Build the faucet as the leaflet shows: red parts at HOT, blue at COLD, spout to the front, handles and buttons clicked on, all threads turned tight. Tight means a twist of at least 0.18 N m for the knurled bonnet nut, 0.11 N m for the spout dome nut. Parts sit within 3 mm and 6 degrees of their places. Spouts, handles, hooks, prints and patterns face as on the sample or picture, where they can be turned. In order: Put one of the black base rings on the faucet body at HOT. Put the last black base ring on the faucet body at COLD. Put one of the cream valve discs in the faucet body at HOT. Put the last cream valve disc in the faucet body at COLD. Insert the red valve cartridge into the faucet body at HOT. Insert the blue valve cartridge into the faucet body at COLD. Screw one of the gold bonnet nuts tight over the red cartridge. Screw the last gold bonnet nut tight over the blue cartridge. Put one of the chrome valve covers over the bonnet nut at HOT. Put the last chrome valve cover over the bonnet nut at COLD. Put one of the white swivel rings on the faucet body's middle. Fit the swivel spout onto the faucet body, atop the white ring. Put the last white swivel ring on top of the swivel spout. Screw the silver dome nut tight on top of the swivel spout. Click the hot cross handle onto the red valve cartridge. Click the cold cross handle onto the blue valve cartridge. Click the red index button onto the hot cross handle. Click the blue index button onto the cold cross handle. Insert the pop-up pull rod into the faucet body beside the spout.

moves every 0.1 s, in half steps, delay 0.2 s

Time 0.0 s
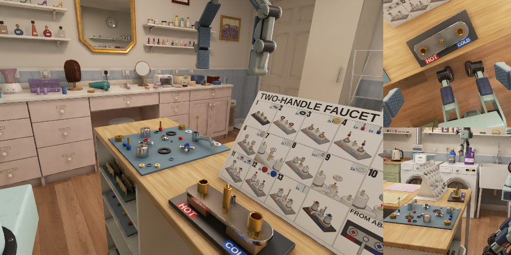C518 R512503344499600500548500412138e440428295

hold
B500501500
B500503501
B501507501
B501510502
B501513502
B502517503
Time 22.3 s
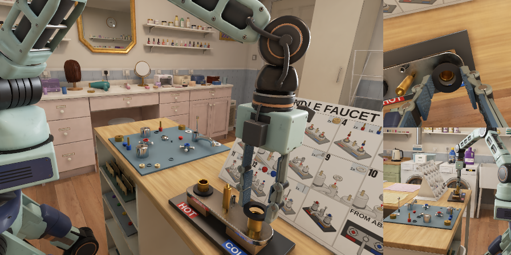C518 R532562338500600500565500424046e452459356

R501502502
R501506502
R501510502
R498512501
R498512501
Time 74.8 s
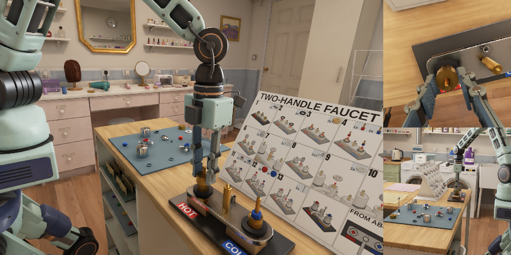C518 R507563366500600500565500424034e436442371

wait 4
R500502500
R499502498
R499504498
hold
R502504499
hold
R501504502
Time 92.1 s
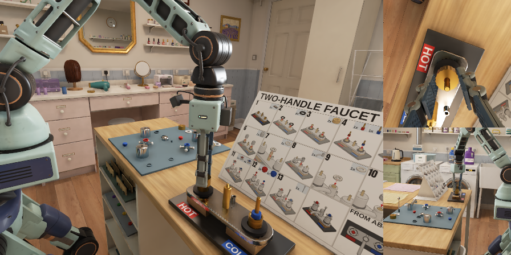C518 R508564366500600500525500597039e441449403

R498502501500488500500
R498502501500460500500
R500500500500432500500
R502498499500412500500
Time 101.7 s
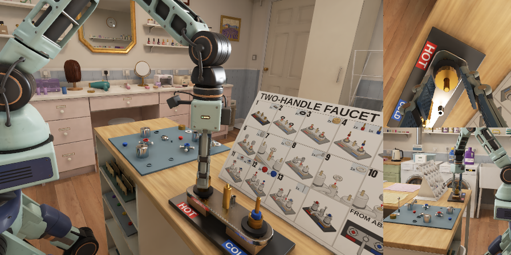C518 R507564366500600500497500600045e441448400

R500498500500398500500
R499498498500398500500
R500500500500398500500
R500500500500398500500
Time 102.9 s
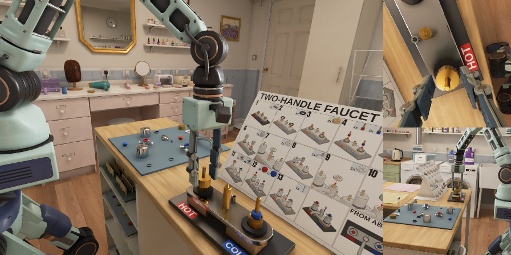C518 R507564366500600500429500430045e437443381

R500500500501398502500
R500500500500398500500
R500502500500398500500
R499500498498398501500
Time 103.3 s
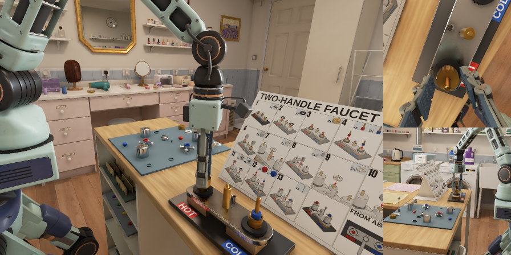C518 R507564366500600500498500400045e437442375

R500500500498400501500
R500500500500398500500
R500500500500398500500
R500500500500396500500
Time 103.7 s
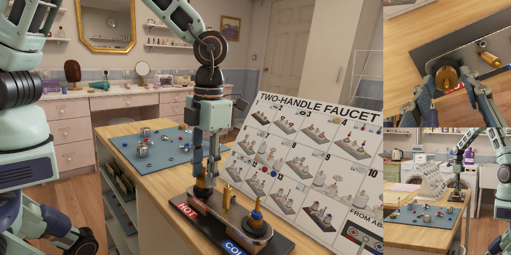C518 R507564366500600500568500427045e436442370

R500500500500398500500
R500500500500400500500
R500500500498400501500
R500500500498418501500
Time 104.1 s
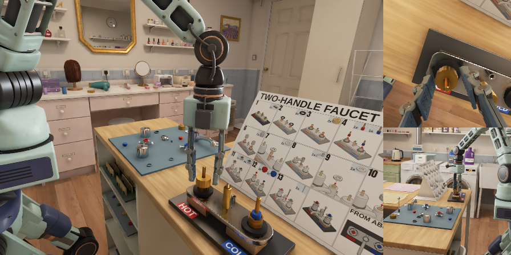C518 R507564366500600500600500496045e436443365

R500500500500444500500
R500500500500470500500
hold
hold
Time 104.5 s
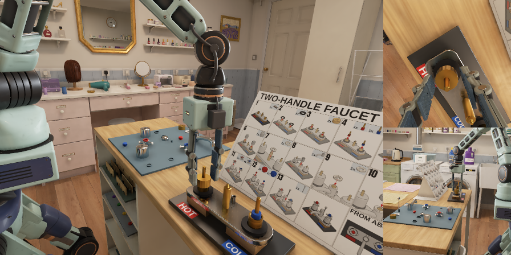C518 R507564366500600500588500548045e435443362

R500500500502502499484
hold
R500500500500500500500
hold
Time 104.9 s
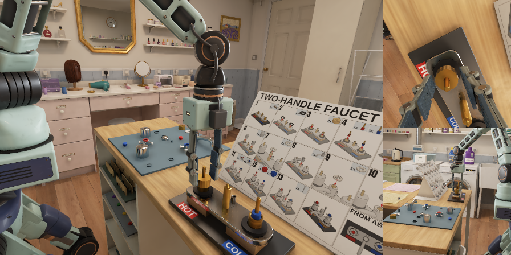C518 R507564366500600500587500549042e435443362

hold
hold
R501500502500502500492
R501500502500522500500
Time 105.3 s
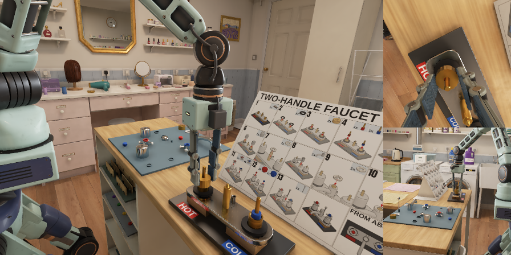C518 R507564366500600500587500550035e435443362

R501500502500550500500
R501500502500572500500
R501500502500584500500
R501500502500590500500
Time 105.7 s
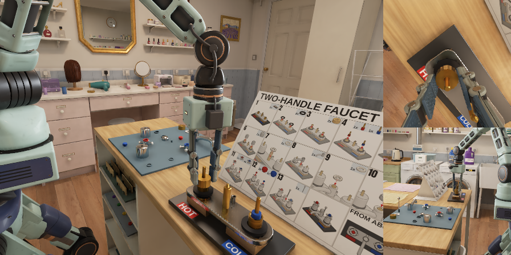C518 R507564366500600500598500519034e436443364

R501500502502594499500
R501500502502594499500
R501500502500592500500
R501500502500594500500
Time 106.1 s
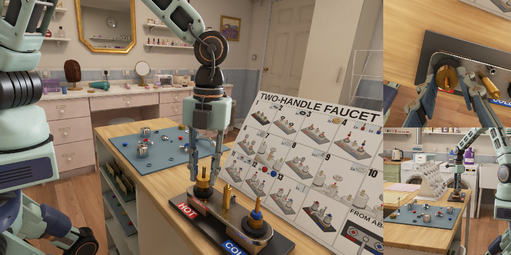C518 R507564366500600500587500451034e436442369

R501500502500594500500
R501500502502584499500
R501500502502572499500
R503500501500560500500
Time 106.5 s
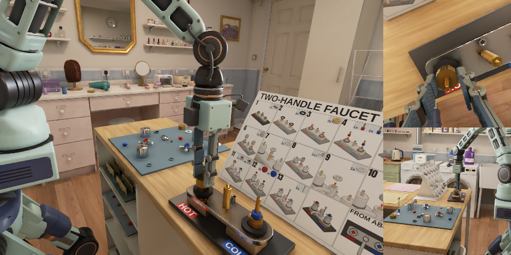C518 R507564366500600500538500407034e437442374

R503500501500552500500
R503500501500548500500
R503500501500546500500
R503500501499546498500
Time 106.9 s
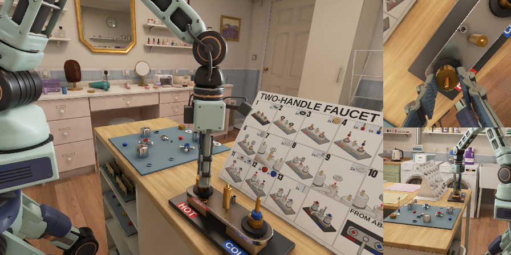C518 R507564366499600500498500400034e437443377

R503500501501548497500
R500500500502550499500
R498500501500550500500
R498500501500550500500
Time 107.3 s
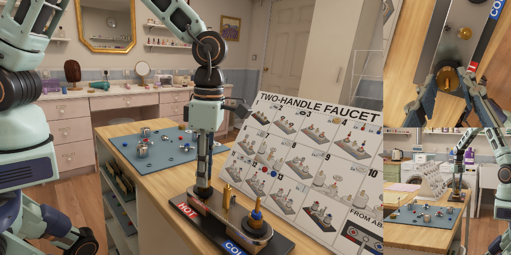C518 R508564366500600500465501406036e437443379

R498500501500546500500
R499500503501532502500
hold
hold
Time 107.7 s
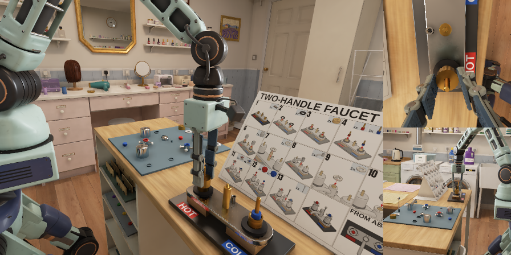C518 R507564366500600500439500421035e438443381

R501500502500504500510
hold
hold
hold
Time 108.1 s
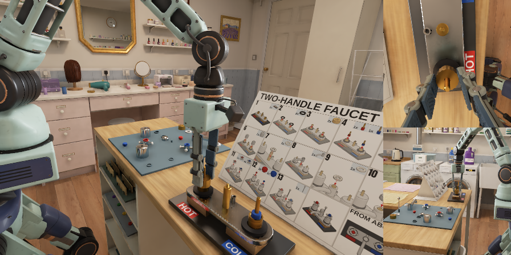C518 R507564367500600500437500422042e438443382

hold
R499496498
R499488498
R500478500
R500470500
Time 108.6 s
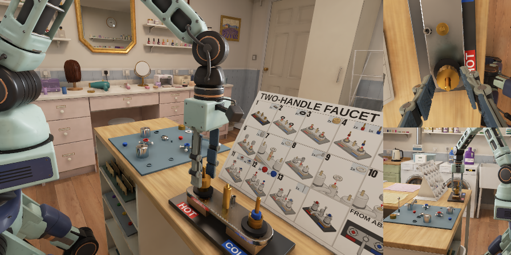C518 R507564366500600500436500423045e437442382

R500458500
R499450503
R496454529
R491464562500498500504
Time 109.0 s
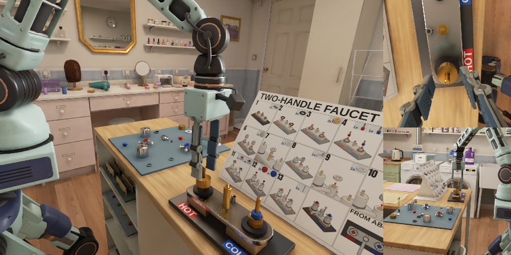C518 R507556366500600500436500423045e433440382

R490480567500490500500
R491492552500480500500
R494502541500472500500
R493504543500466500500
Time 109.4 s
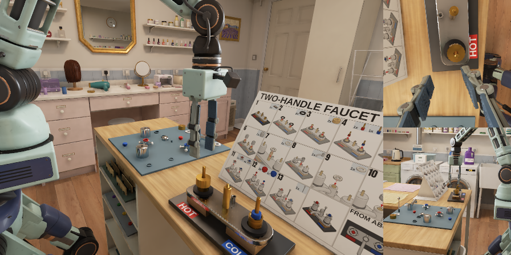C518 R506549378500600500441500419049e428437385

R492504559501464502500
R492506573501464502500
R489510584500464500500
R487510588500464500500
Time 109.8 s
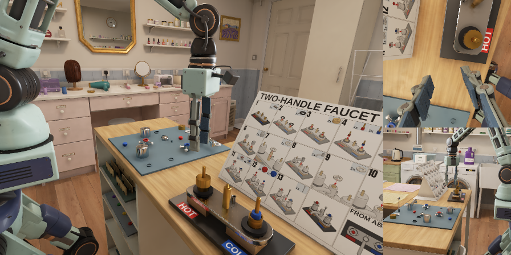C518 R504550389500600500463500407049e427437387

R486510594500464500500e500502514
R486510594500464500500
R487508591502464499500
R487508591502462499500
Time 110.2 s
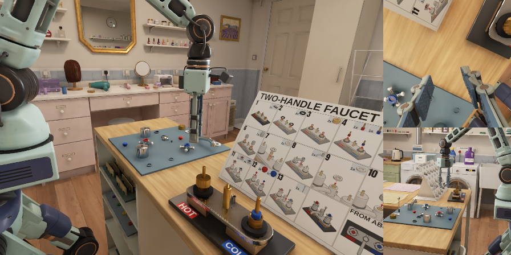C518 R501552409500600499490499401049e427438392

R487510591501464502500
R487510591501464502500
R487510591502464499500
R488510593502464499500
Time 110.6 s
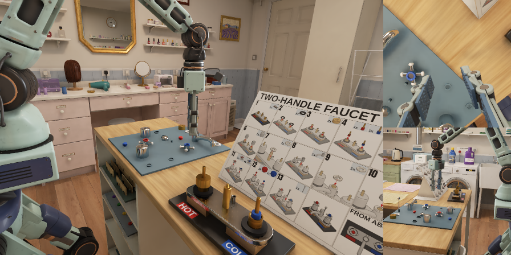C518 R498554429499600500518500402049e429440398

R488508593500464500500
R487510591500464500500
R486510589502464499500
R487510591502464499500
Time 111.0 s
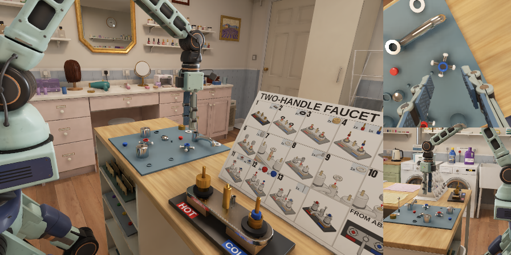C518 R495556449500600499544500410049e433444405

R488510593500464500500
R487510591500464500500
R487508584502464499500
R489508577502464499500
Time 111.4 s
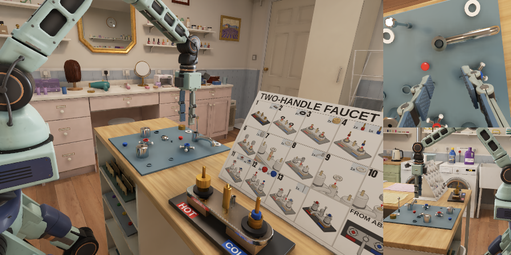C518 R492558469500600499567499426049e436451414

R491512572500466500500
R491516569500466500500
R489522577503468501500
R487532591503472501500
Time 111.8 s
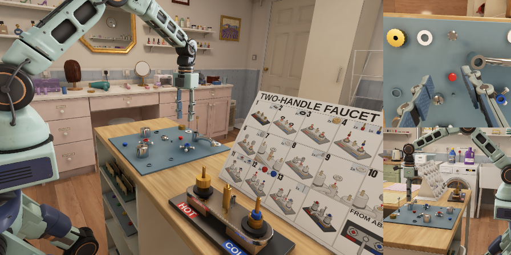C518 R489561486500600499585499447049e440458423

R487540591500472500500
R486540579500470500500
R492532556502478499500
R496524534502490499500
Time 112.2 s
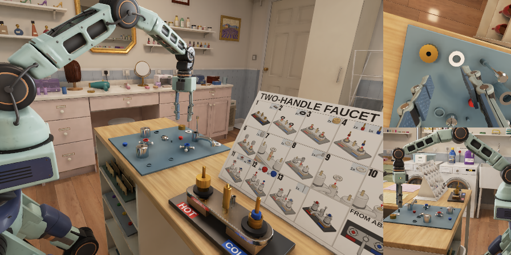C518 R486568505499600499595501468049e442473435

R497514517502496499500
hold
hold
hold
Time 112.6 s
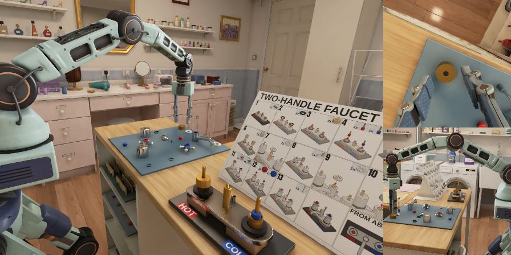C518 R485573511500600500597500475049e442477439

hold
hold
R500502500
hold
hold
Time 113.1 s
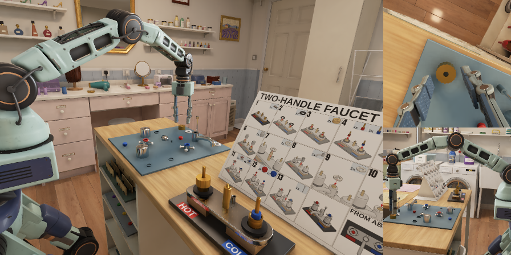C518 R485573511500600500597500475049e442477439

hold
R498508501
R498518504
R498526504
R499528503
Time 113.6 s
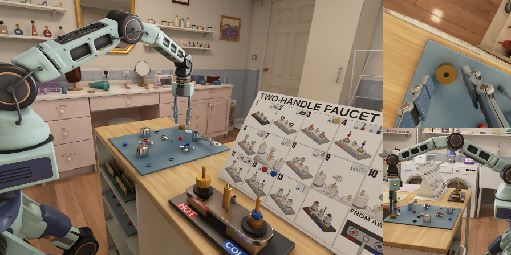C518 R485575512500600500597500475049e442478439

R500522500
R500512500
R500504500
R500502500
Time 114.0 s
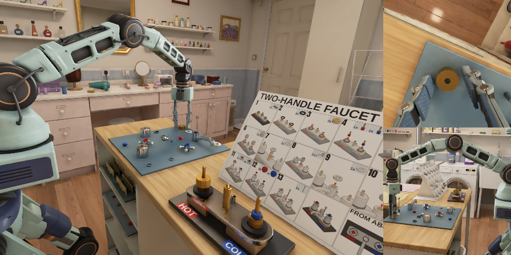C518 R485579512500600500597500475049e443480440

hold
hold
R500500500500500500480
hold
hold
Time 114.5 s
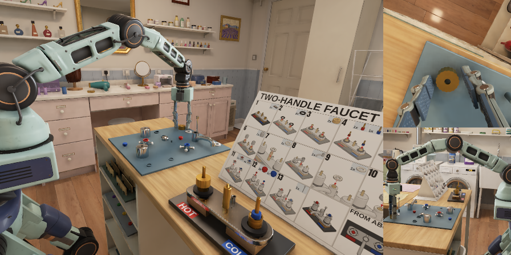C518 R485579512500600500597500475046e443480440

hold
hold
hold
hold
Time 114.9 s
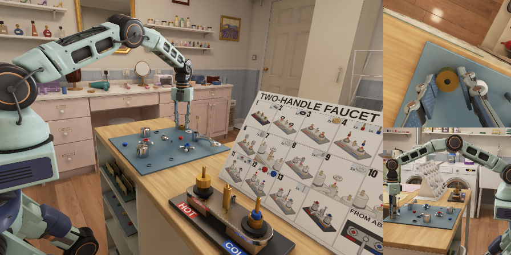C518 R485579512500600500597500475035e443480440

R500494500500500500490
R500488500
R500478500
R502468496
R505456479
R511450456500502500500
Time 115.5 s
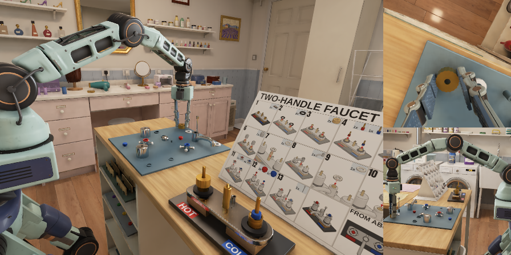C518 R485576512500600500597500475035e442478439

R519450429500508500500
R523458409498510501500
R525468401498510501500
R527472397498510501500
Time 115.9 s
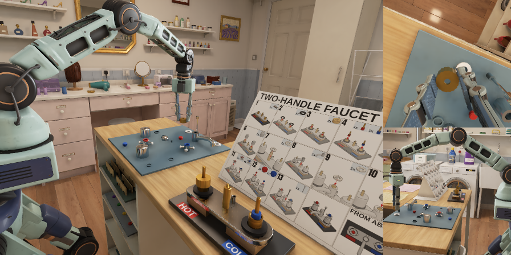C518 R488566500500600500596500472035e442465429

R527478397500510500500
R527484397498512501500
R528488394498512501500
R529488396498510501500
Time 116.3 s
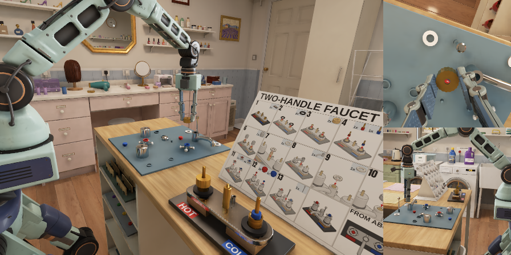C518 R494561478500600501593500464035e441454415

R527488397498510501500
R527488397500510500500
R528488394500512500500
R528488394498512501500
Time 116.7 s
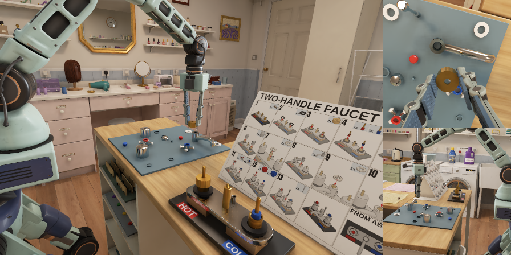C518 R500558455500600500590500457035e439448403

R529490396498510501500
R527490397498510501500e497488453
R528488394499510498500e497490453
R527488397499510498500
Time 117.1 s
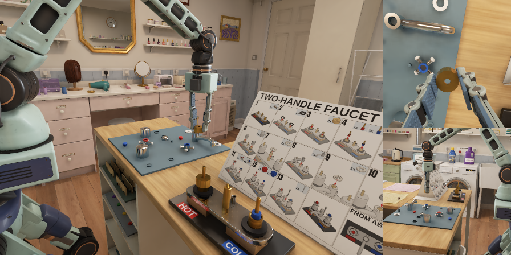C518 R506556432500600500586501449034e438444393

R527488397498510501500
R529488396498512501500
R528488394500512500500
R527488397500510500500
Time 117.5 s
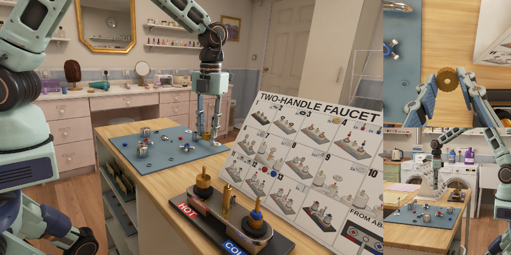C518 R513553409500600500582500443034e438443384

R528490394497510499500
R527492397497510499500
R527492397500510500500
R527494397500510500500
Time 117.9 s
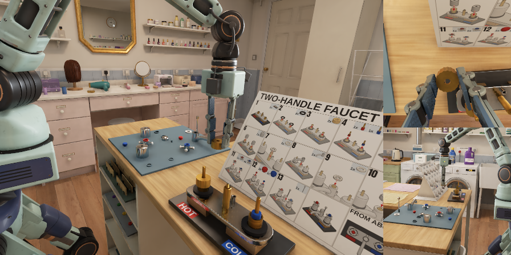C518 R519551386500600500577500436034e440444377

R528496394499510498500
R528496394499510498500
R528496394500512500500
R526500400500512500500
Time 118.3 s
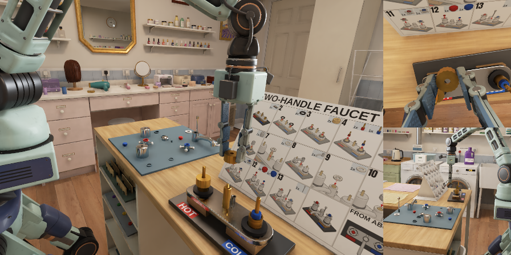C518 R525550364500600500572500430034e444448368

R524506407497510499500
R521514421497508499500
R514524452
R505530482
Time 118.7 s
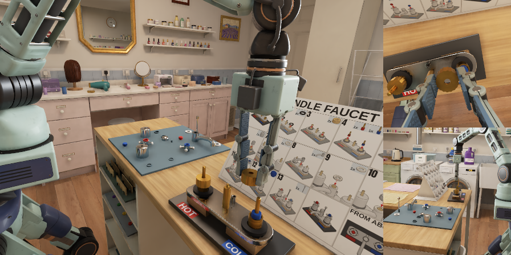C518 R531550342500600500566500425034e450455360

R500520500
hold
hold
hold
